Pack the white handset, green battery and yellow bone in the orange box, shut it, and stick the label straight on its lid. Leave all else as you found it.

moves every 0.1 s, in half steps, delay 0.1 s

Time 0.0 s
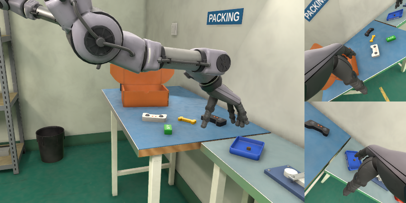C517 R558571429500600500594500533096t515488623i526605624m505606625r484606622l460602603e474506368 L460542512500600500405500468096t515512623i526395624m505394625r484394622l460398603e357474504

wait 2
Lr501511501l500502501
Lr504542494l505524507
Lr505562467l511553495
Lr503549448l512559467
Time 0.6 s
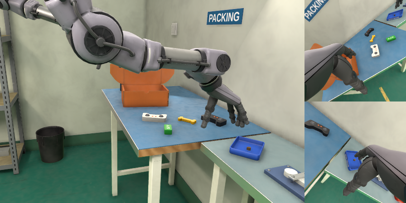C517 R558571429500600500594500533096t515488623i526605624m505606625r484606622l460602603e474506368 L460542512500600500405500468096t515512623i526395624m505394625r487426619l464415609e357474504

Lr501520459l507536454
Lr500503478l501509467
Lr500500492l499498486
Ll500499494
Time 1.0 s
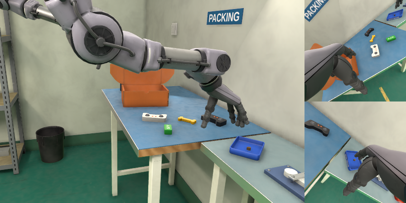C517 R558571429500600500594500533096t515488623i526605624m505606625r484606622l460602603e474506368 L460542512500600500405500467096t515512623i526395624m505394625r489460568l473462563e357474504

hold
Rr501490501l500498501
Rr504458494l505476507
Rr505437467l511447495
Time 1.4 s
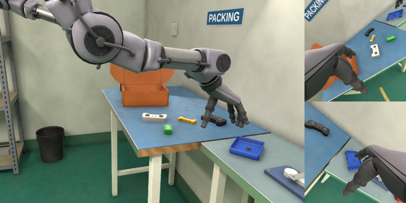C517 R558571429500600500594500533096t515488623i526605624m505606625r485598623l461600604e474506368 L460542512500600500405500467096t515512623i526395624m505394625r489460567l473463560e357474504

Rr503451447l512441467
Rr501480455l507464454
Rl501491467
Rr500501493l499502486
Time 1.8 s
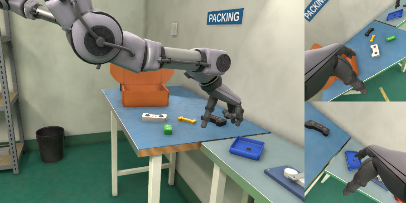C517 R558571429500600500594500533096t515488623i526605624m505606625r489540570l473536569e474506368 L460542512500600500405500467096t515512623i526395624m505394625r489460567l473463560e357474504

Rr500500498l500501494
L500502500500496500500t500497501i500503501m500504500
L502506499500492500500t500493501i499507501m500507500
L507516496500484500500t500490501i499510501m500510500
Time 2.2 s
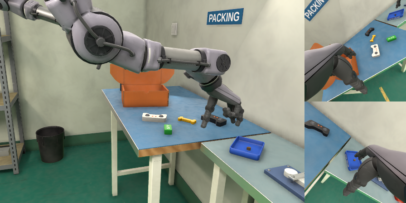C517 R558571429500600500594500533096t515488623i526605624m505606625r489540566l473537560e474506368 L460542512500600500406500465096t515509624i526399626m505398625r489460567l473463560e356478502

L510524494500474500500t500490500i499510500m500510500
L515534491500462500500t500497500i500503500m500501500
L517544490500450500500t500490501i500503500m500505500r500499498l500500499
L521550488500442500500t500497500i500501500m500502500r500500499l500499500
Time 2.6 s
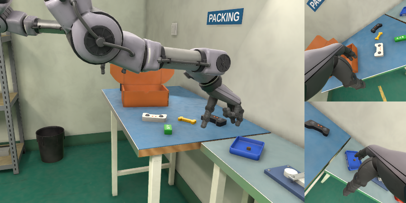C517 R558571429500600500594500533096t515488623i526605624m505606625r489540566l473537560e474506368 L463549511500600500418500442078t515499625i525407626m505405625r489460566l473463559e362503479

L521552488501442502500t500497500i500503500m500505500l500499500
L522552489501440502500t500494500i500503500m500504500
L522554489503438501500t501481499i499509500m500510499r500499498l500500498
L521552488503440501500t500501500i500501500m500501500r500500501l500501500
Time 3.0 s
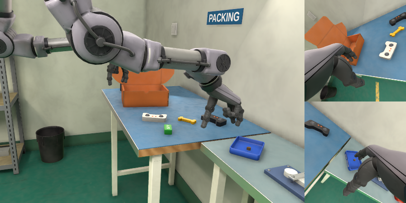C517 R558571429500600500594500533096t515488623i526605624m505606625r489540566l473537560e474506368 L466558509500600499444499417067t515492625i524411626m505411625r489460566l473462559e375516459

L521554488501440502500r500500501
L522552489500440500500
L523552491502440499500
L518544491503448501500
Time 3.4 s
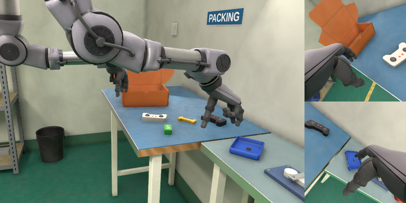C517 R558571429500600500594500533096t515488623i526605624m505606625r489540566l473537560e474506368 L471569506500600499484499401069t515495625i524411626m505411625r489460566l473463559e392521445

L514536492501458502500
L510528494500468500500
L506518499500480500500
L502510499500490500500
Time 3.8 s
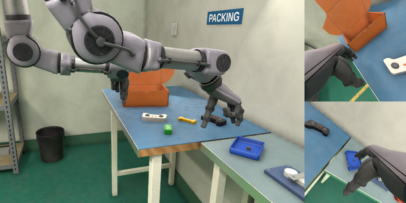C517 R558571429500600500594500533096t515488623i526605624m505606625r489540566l473537560e474506368 L474576505500600500513500401070t515496625i524411626m505411625r489460566l473463559e405521441

L500502500500496500500
L500500500
hold
hold
B501502494
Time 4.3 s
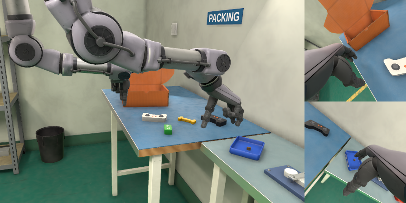C517 R558571429500600500594500533096t515488623i526605624m505606625r489540566l473537560e474506368 L474576505500600500515500401070t515496625i524411626m505411625r489460566l473463559e405521441

B504507480
B509514462
B513519446
B515522437
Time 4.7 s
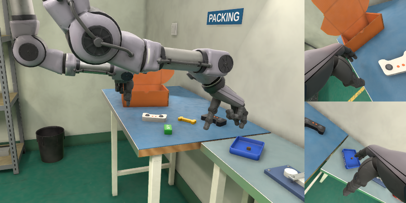C517 R562571422500600500597500526096t515488623i526605624m505606625r489540566l473537560e474506367 L483577504500600500508500400070t515496625i524411626m505411625r489460566l473463559e412521447

B514522438
B512519445
B509513461
B505506480
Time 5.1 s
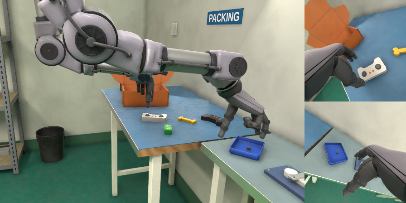C517 R569571408500600500599500511096t515488623i526605624m505606625r489540566l473537560e473506367 L503576501500600500493500400070t515496625i524411626m505411625r489460566l473463559e422521454

hold
hold
hold
hold
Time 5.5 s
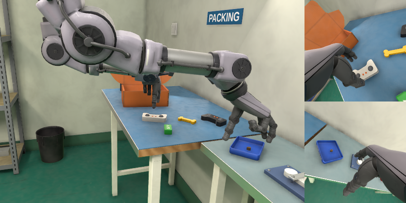C517 R570571404500600500600500508096t515488623i526605624m505606625r489540566l473537560e473506366 L507576499500600500489500401070t515496625i524411626m505411625r489460566l473463559e425521455

hold
hold
L500504500
L500508500
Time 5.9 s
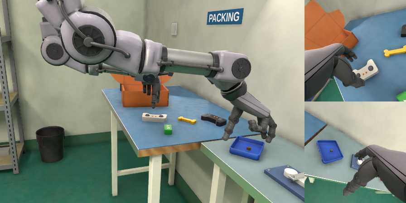C517 R570571404500600500600500508096t515488623i526605624m505606625r489540566l473537560e473506366 L507576499500600500489500401070t515496625i524411626m505411625r489460566l473463559e425521455

L498516501
L498522501
L498528501
L500526500
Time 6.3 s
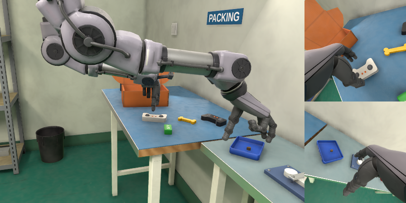C517 R570571404500600500600500508096t515488623i526605624m505606625r489540566l473537560e473506366 L507580499500600500489500401070t515496625i524411626m505411625r489460566l473463559e425521455

L500520500
L500512500
hold
hold
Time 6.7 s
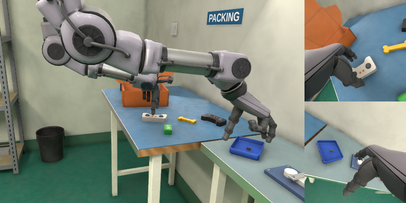C517 R570571404500600500600500508096t515488623i526605624m505606625r489540566l473537560e473506366 L507584499500600500489500401070t515496625i524411626m505411625r489460566l473463559e426521455

L500500500
hold
L500502500m500502500
L500508500t500496500i500503500m500505500
L500518500m500505500
L498530501500502500500i500504500m500505500
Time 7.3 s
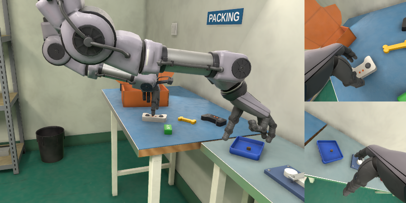C517 R570571404500600500600500508096t515488623i526605624m505606625r489540566l473537560e473506366 L507585499500600500489500401065t515494625i524412626m505414625r489460566l473463559e426521455

L498538501t500497500i500503500m500505500
L500534500t500497500i500504500m500505500
L502524499t500497500i500504500m500505500
Lt500496500i500504500m500505500
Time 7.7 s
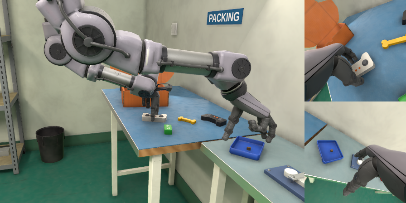C517 R570571404500600500600500508096t515488623i526605624m505606625r489540566l473537560e473506366 L507592499500600500488500401056t515490625i524417626m505420625r489460566l473463559e427521456

Li500504500m500505500
Lt500496500i500505500m500505500
Lt500496500i500505500m500505500
Lt500496500i499506500m500505500
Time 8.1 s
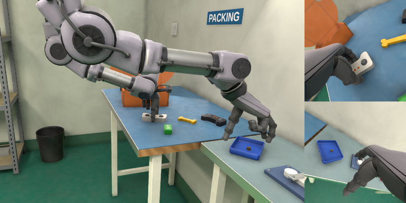C517 R570571404500600500600500508096t515488623i526605624m505606625r489540566l473537560e473506366 L507593499500600500488500401046t515486625i523422626m505427625r489460566l473463559e427521456

Lt500495500i499506500m500500499
Lt500495500i499506500m500499500
Lt499500500i499506500
Lt500495499i500504499m500502500
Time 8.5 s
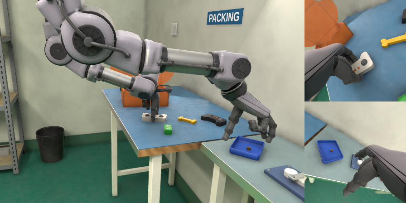C517 R570571404500600500600500508096t515488623i526605624m505606625r489540566l473537560e473506366 L507593499500600500488500401039t515482625i523429626m505427625r489460566l473463559e427521456

L500498500t501483497i499508498m500508498r500500498l500499498
L500488500t503472493i499512496m500512496r500500497l500500497
L500474500t503470492i499515496m500513496r500500497
L500456500t503470491i499517495m500514495r500500497l500500498
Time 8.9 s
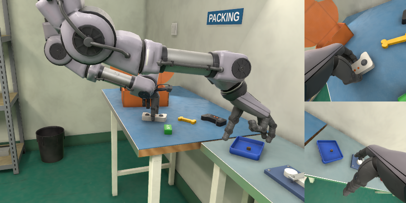C517 R570571404500600500600500508096t515488623i526605624m505606625r489540566l473537560e473506366 L507591499500600500488500401036t515480624i523430625m505429625r489460564l473462557e427521456

L500444500r500500497l500500498
L500450500r500500497l500500498
L500466500r500500497l500500498
L500484500
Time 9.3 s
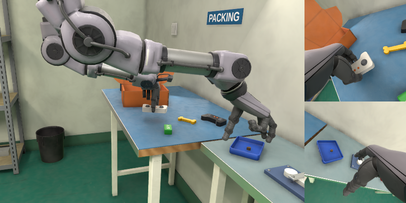C517 R570571404500600500600500508096t515488623i526605624m505606625r489540566l473537560e473506366 L507581499500600500488500401035t515480624i523430625m505429625r489460560l473463555e425521455

Lr500499498l500499498
hold
hold
L501490509499502503500r500499498l500499499
L500478519499508503500
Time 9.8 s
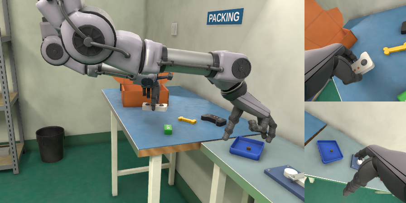C517 R570571404500600500600500508096t515488623i526605624m505606625r489540566l473537560e473506366 L507580499500600500488500401035t515480624i523430625m505429625r488459558l473462552e425521455

L500458538497516502500
L496444554495522503500t504471491r500499500l500499499
L495432573496528505500
L497432584494534506500
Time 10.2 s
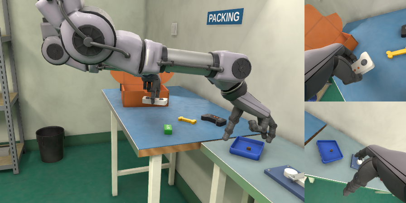C517 R570571403500600500600500508096t515488623i526605624m505606625r489540566l473537560e473506366 L507573506498600498479498402035t515480624i523430625m505429625r488458556l472460551e422521463

L502446595492538502500
L506464606490542499500
L508486612488544496500
L511498618488546496500
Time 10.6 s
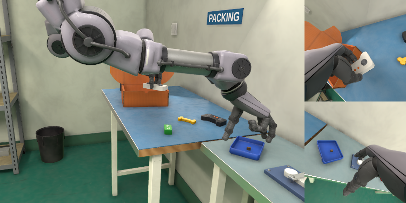C517 R570571404500600500600500508096t515488623i526605624m505606625r489540566l473537560e473506366 L507562527495600493450491414035t515480624i523430625m505430625r488457556l472460551e416511496

L510506616490546495500
L505508616491546494500
L494512609499548491500
L484518594508546490500
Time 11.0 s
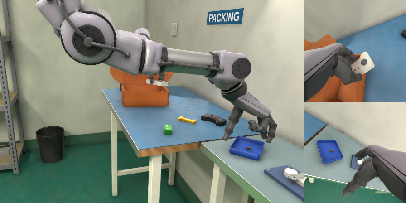C517 R570571404500600500600500508096t515488623i526605624m505606625r489540566l473537560e473506366 L509563550495599488425488435035t515480624i523430625m505429625r488457556l472460551e416497515

L478534572515542491500
L477552551517534490500
L484570531512522493500
L490582515507510496500
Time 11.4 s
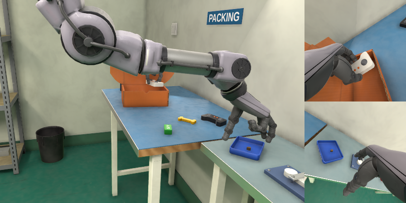C517 R570571404500600500600500508096t515488623i526605624m505606625r489540566l473537560e473506366 L506569563498600497410497456035t515480624i523430625m505429625r488457556l472460551e416495517

L498584504503504498500
L499578498
L501562497
L502544499
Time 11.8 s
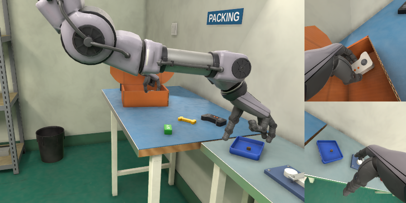C517 R570571404500600500600500508096t515488623i526605624m505606625r489540566l473537560e473506366 L504585565500600500408500461035t515480624i523430625m505430625r488457556l472460551e425501511

L501526502
L500516500
hold
hold
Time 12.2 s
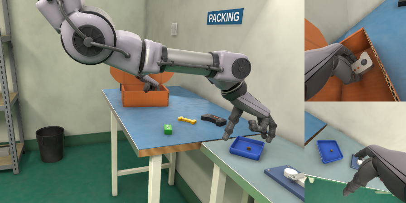C517 R570571404500600500600500508096t515488623i526605624m505606625r489540566l473537560e473506366 L504592565500600500408500461035t515480624i523430625m505430625r488457556l472460551e432503508

hold
Lt502478495i499513497m500511497
L500498500t501492499i500504499m500504499
Lt500501500i500499500m500499500
hold
L501492502i500499500m500499500
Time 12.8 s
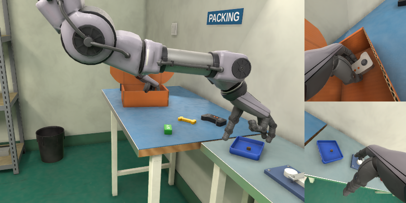C517 R570571404500600500600500508096t515488623i526605624m505606625r489540566l473537560e473506366 L504592565500600500408500461038t515481625i523429626m505429625r488457556l472460551e431503508

L501484502t500500499i500499500m500499500
L499468503t500502500i500497500m500497500
L498452501t500506500i501494500m500494500r500501503l500501502
L498436501t500507500i501491500m500491500r500502506l501502505
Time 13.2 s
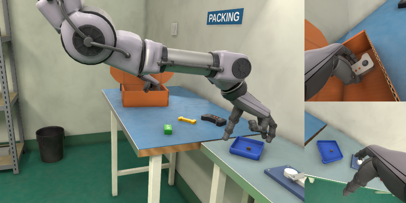C517 R570571404500600500600500508096t515488623i526605624m505606625r489540566l473537560e473506366 L505587566500600500408500461043t515483624i523426626m505426625r488457556l472460551e426502510

L501424497t500506500i501492500m500492500r500502506l501502506
L503424486r500501505l500501505
L506434471498502501500r500500504l500500503
L508448448498506501500r500500503l500500502
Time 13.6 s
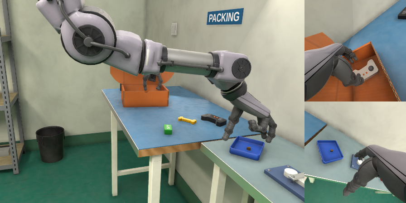C517 R570571404500600500600500508096t515488623i526605624m505606625r489540566l473537560e473506366 L505574565500600500408500461058t515490624i524417626m505417625r489460563l473462557e417497515

L511466430499508498500
L516482411499510498500l500500501
L518498395497510499500
L520508390497512499500
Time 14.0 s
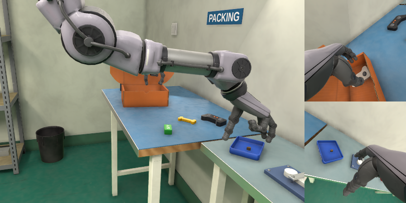C517 R570571404500600500600500508096t515488623i526605624m505606625r489540566l473537560e473506366 L507566551500600500406500465059t515491624i524417626m505417625r489460566l473462559e410496516

L520514390497514499500
L519518393498516501500
L521522391498518501500
L521526391498518501500
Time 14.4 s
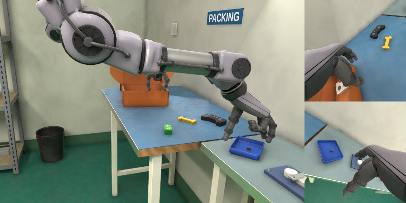C517 R570571404500600500600500508096t515488623i526605624m505606625r489540566l473537560e473506366 L511568529500600499403500474059t515491624i524417626m505417625r489460566l473462559e409506504

L519526393498516501500
L517526394500514500500
L516528392500514500500
L517530389500514500500
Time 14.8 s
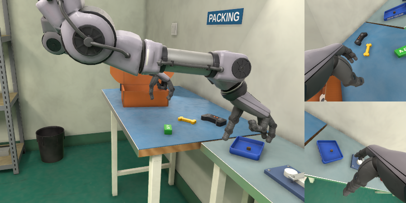C517 R570571404500600500600500508096t515488623i526605624m505606625r489540566l473537560e473506366 L514574507500600499401499485059t515491624i524417626m505417625r489460566l473462559e412515487

L518528391500512500500
L517528396502512499500
L517526396502512499500
L514522412500512500500
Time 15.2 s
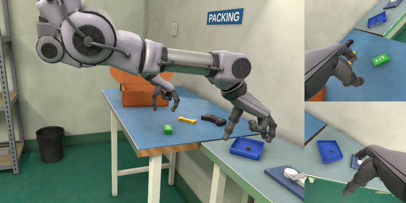C517 R570571404500600500600500508096t515488623i526605624m505606625r489540566l473537560e473506366 L518580484500600500400500495059t515491624i524417626m505417625r489460566l473462559e416521465

L511518430500510500500
L508512455
L504508472500502500500
L502504487
